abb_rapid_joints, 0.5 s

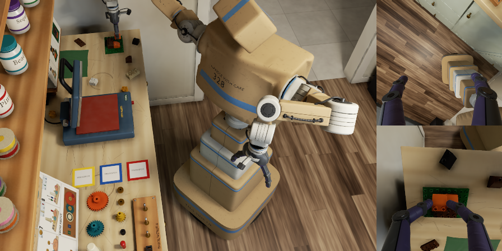R joints 31 111 -69 57 -67 36 -4, 61 -767 60, 0 0 -100, 62 78 0, 26, tips 0 -21 146, 0 22 147. L joints 143 36 -116 109 -84 40 -114, 351 279 227, 0 0 -100, 0 -100 0, 126, tips 0 75 146, 0 -74 147. Torso joints 435. Base. Camera 987 544 1356, -45 -39 -80, -67 74 1
T_ROB_R: MoveAbsJ [30.8,110.8,-68.6,56.6,-66.8,35.9,-4.0], vmax, fine, tool0;
T_ROB_R: g_MoveTo 26.4;
T_ROB_R: Set_thumb [0.0,-21.1,145.8];
T_ROB_R: Set_index [0.0,21.9,146.6];
T_ROB_L: MoveAbsJ [143.4,35.7,-115.9,109.4,-83.7,39.9,-113.5], vmax, fine, tool0;
T_ROB_L: g_MoveTo 126.1;
T_ROB_L: Set_thumb [0.0,74.6,146.0];
T_ROB_L: Set_index [0.0,-74.0,146.6];
Set_torso [435.0];
Set_base [0.0,0.0,0.0];

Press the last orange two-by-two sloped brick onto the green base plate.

T_ROB_R: MoveAbsJ [33.4,109.2,-72.0,56.4,-64.8,34.9,-3.3], vmax, fine, tool0;
T_ROB_R: g_MoveTo 11.5;
T_ROB_R: Set_thumb [0.0,-11.5,142.3];
T_ROB_R: Set_index [0.0,6.3,141.3];
T_ROB_L: MoveAbsJ [143.4,35.6,-115.8,109.4,-83.7,39.9,-113.5], vmax, fine, tool0;
